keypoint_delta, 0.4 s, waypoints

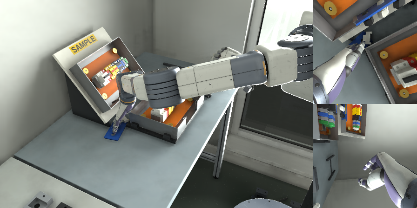R 272 646 1234, -33 37 87, -89 -43 -16, 17, tips 15 24 124, 15 69 126, 7 43 74, -10 41 66, -22 39 59. L -74 787 944, 53 84 -12, 78 -54 -33, 30, tips 56 -104 74, 27 -144 96, 7 -154 99, -18 -145 98, -40 -121 88. Base. Camera 837, 0 59 81, 100 0 0

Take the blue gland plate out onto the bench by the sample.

R500500499495498500503502502t500500500i500500500m500500500l500500500 L495501483504497497497502500t500500500i500500500m495499500r500500501l499498497 B500500500
